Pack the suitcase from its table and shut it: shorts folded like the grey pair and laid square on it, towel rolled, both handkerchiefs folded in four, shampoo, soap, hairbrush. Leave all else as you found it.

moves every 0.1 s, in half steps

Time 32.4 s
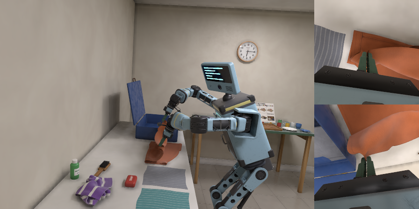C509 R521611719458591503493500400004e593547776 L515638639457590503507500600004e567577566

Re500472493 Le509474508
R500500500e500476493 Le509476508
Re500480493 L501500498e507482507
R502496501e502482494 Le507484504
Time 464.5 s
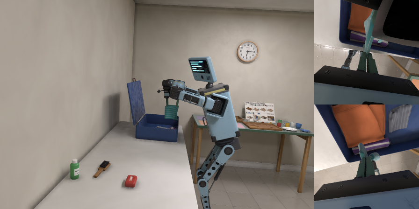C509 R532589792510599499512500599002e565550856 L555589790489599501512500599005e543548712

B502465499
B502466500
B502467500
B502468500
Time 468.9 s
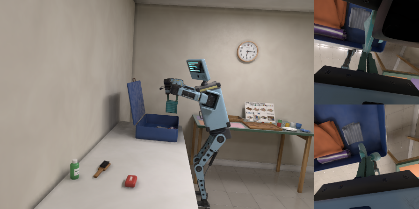C509 R538589873510599499513500599002e571550938 L561589870489599501513501599005e549548794

hold
hold
hold
hold
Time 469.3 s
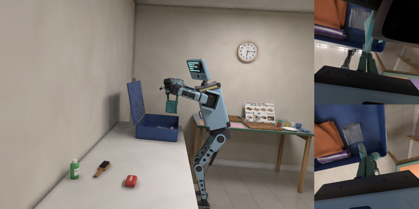C509 R538589873510599499513500599002e571550938 L561589870490599501513501599005e549548795

hold
hold
hold
hold
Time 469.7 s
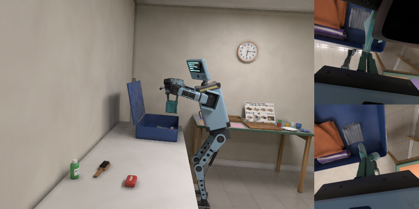C509 R538589873510599499513500599002e571550938 L561589870490599501513501599005e549548795

hold
hold
hold
hold
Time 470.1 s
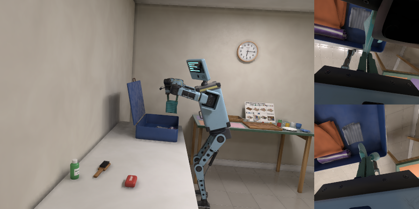C509 R538589873510599499513500599002e571550938 L561589870490599501513501599005e549548795

hold
B500495500
B500487500
B500479500
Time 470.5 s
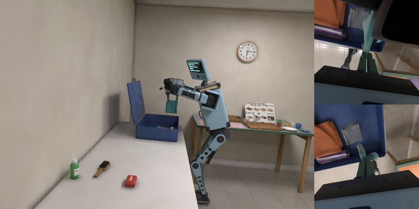C509 R539589875510599499513499599002e571550941 L561589872490599501513500599005e549548797

B500473500
B499470500
B499471500
B500476500
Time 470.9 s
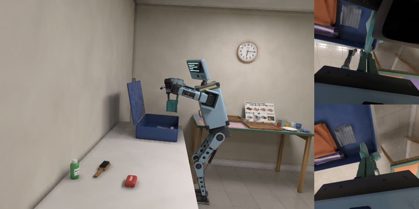C509 R541589889510599499513500599002e573550953 L563589886489599501513501599005e551548809

B500483500
B500491499
hold
hold
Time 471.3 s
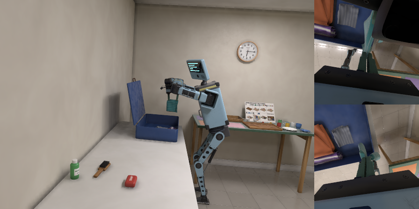C509 R541589893510599499513500599002e574550958 L563589890490599501513501599005e552548814

hold
hold
hold
hold
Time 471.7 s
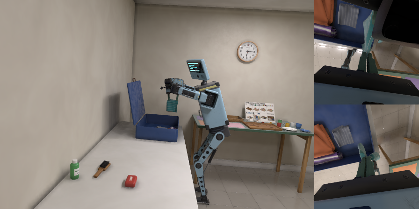C509 R541589892510599499513500599002e574550958 L563589889490599501513501599005e552548814

hold
R479502520503498499500e505484503 L479502520503500499500
R459504543e507482507 L459504543506498499500
R450504553503500499500e504492505 L453506553506498499500
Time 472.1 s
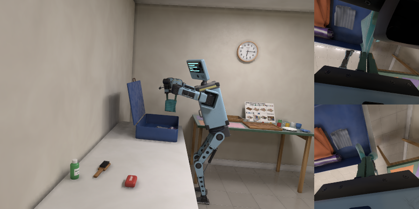C509 R535589898511599500512498599002e574548959 L558590895490599503512498599005e552549817

R453504553506500499500 L453506553506500499500
R455506549507500500500e499496497 L455506549507500500500
R455506549506500502500e502482497 L455504549507500500500
R454504551506500502500e500482493 L454504551507500500500
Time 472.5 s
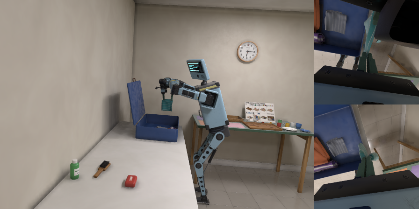C509 R526591908512599504512494599002e575547959 L549591905491599507512494599005e554551825

R454504551506500502500 L454504551507500500500
R454506551507500500500 L452506550
R456504548 L456504548504500501500
R474502528 L474502528504500501500
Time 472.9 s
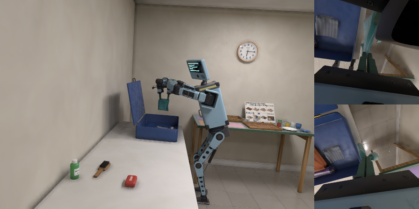C509 R516591919512599508512491599002e574547956 L538592916491599511512491599005e558552835

R491502511502500501500 L491500511
R500500500
hold
hold
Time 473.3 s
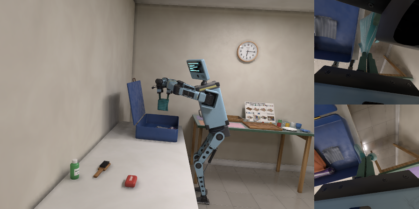C509 R515591920512599509512490599002e574547956 L538592917491599511512490599005e558552836

R500506500 L500506500
R498522499501500498500e492528502 L500520500499500497500e491518499
R498540499499500497500e483554508 L497538501e484538499
R497554501499500497500e481572514 L497552501499500497500e479556498
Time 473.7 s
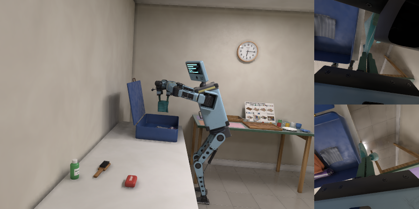C509 R515599920513599509512490599002e572553957 L538599917492599511511490599005e556557836

R499548502e486568514 L499548502e481554497
R503550499e488566514 L503550499e483554496
R501538498e492552509 L503538499e487542498
R500532500e491546506 L500532500e489536498
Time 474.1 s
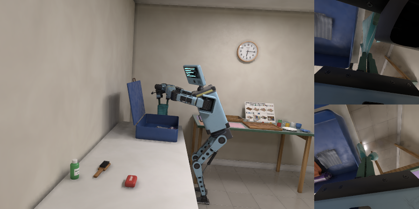C509 R515608920513599509512490599002e569567960 L538609917492599511512490599005e553568835

R500534500e491550506 L500534500e489540498
R500532500e491554506 L500532500501500503500e491542499
R500522500501500503500e492548504 L500522500e493536500
R500506500e494528501
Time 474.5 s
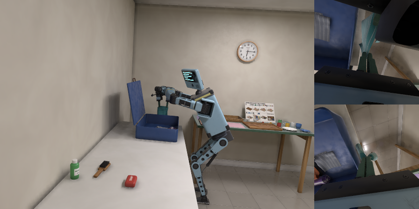C509 R515614920512599509512490599002e568578961 L538615917491599512512490599005e551577835

hold
L502500501
R500504500
hold
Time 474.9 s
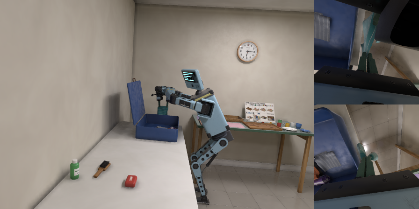C509 R515614920512599509512490599002e567579961 L538614917491599512512489599005e551577835

hold
hold
R498514489503500499500e497494493 L499514490502502501500
R496526481506500499500e495488482 L497528479504502501500
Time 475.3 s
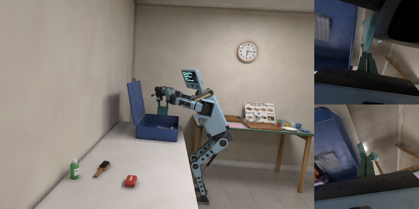C509 R515616918512599510512488599002e567579961 L538617916491599512513489599005e550578834

R496528473508500498500e491488477 L496530471507500500500
R494524469507500500500e491488474 L496524471508500498500
R496526466506500499500 L498526467507500497500
R496520463506500499500 L498520463506500499500
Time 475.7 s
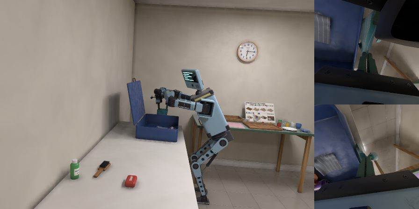C509 R514621912513598515512483598002e565577955 L537622909492598518513483598005e546583824

R497518457507500500500 L497518457506500499500
R497516455507500500500 L500516454507500497500
R498518456507498500500 L500518454507500497500
R499520458507500500500 L500520457506500499500
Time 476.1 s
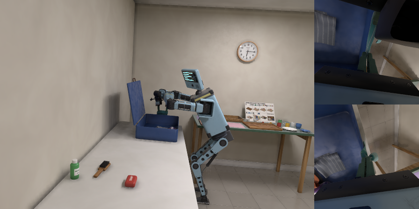C509 R514625902513597521511478597002e562578946 L536626899492597523512478597005e542588812

R501524460504500501500e496466456 L502524461506500499500e494512469
R502526461504500501500 L503526463
R503524466504500501500 L504528462504500501500
R503532466 L505532465503500499500
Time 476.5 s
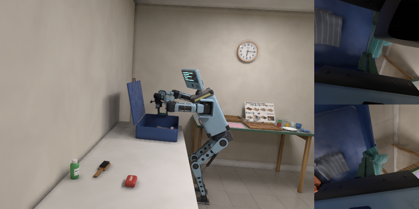C509 R515631894514596524511474596002e560575937 L537631891492596526512475596005e542592801

R502532468 L505532467501500498500
R504530469 L504530469
R504528469 L506528470
R504528469 L506530470
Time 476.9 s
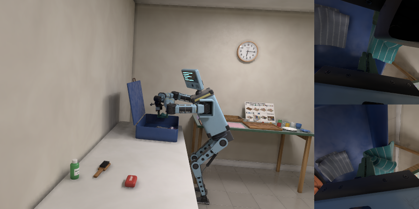C509 R515637887514596524511475596002e559579932 L538638884493596526512475596005e542597793

R505530472 L506530470
R505528474 L506528473
R501518484 L504516483
hold
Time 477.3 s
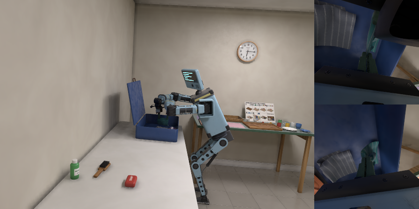C509 R516642882514596524511475596002e558582928 L539643879493596527512474596005e543600788

hold
hold
hold
hold
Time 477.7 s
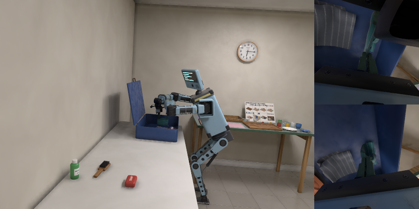C509 R516642882514596524511475596002e558582928 L539643879493596526512475596005e543600788

hold
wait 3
R499512490 L502514489
R502526479 L502528479
R501532474 L501534474
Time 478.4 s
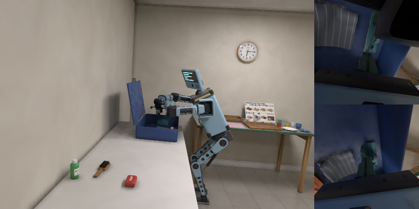C509 R516645880514596524511475596002e558584926 L539646877493596526512475596005e543602785

R500530476 L502530475
R500530478 L503528478e506510477
R501528481 L502528479e506508477
R499526483 L501526481
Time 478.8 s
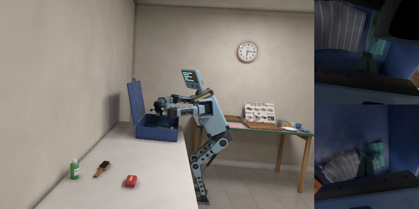C509 R516652875514596524511475596002e558588921 L539652872493596526512474596005e545605780

R499524483502500501500 L499526483
R499526483 L499526483
R499524483 L501524484
R498522484 L501522484
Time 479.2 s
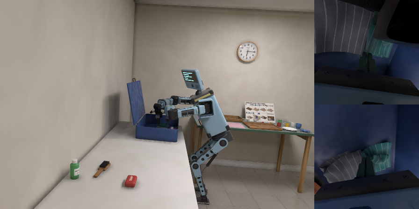C509 R516657871514596524511474596002e558592916 L539658869493596527512474596005e546607776

R499520487 L500520486
R500512493 L501512491
hold
hold
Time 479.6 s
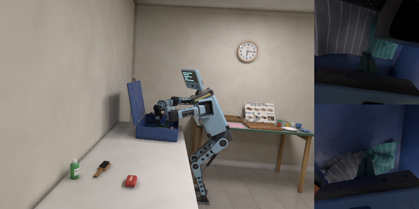C509 R516660870514596524511474596002e559593914 L539660867493596527512474596005e547609774

R499498509 L502498508
R502496516 L503498517
R502498518 L503498521
R502498518 L502498518
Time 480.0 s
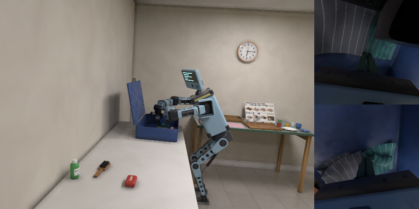C509 R517659872513596524511474596002e558593917 L539660870493596526512474596005e547609777

R501500517 L502500516
R501502513 L503502514
R501504513 L504504512
R501506513 L502506511
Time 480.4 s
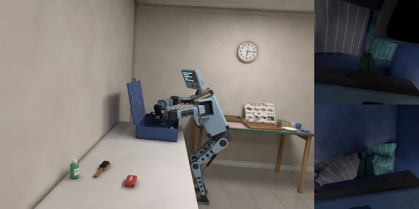C509 R517660875513596524511474596002e558592920 L540660873493596526512474596005e546610780

R501510510 L501510510
R501510510 L502510508
L501506506
L502504501
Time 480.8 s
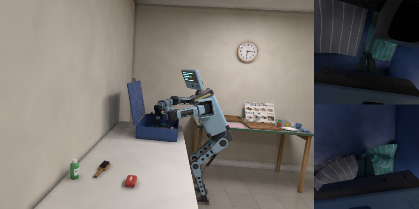C509 R517661877513596524511474596002e558593922 L540661875493596527512474596005e546610782

R500502500
hold
hold
R499502502500500500518 L500504500500500500515
hold
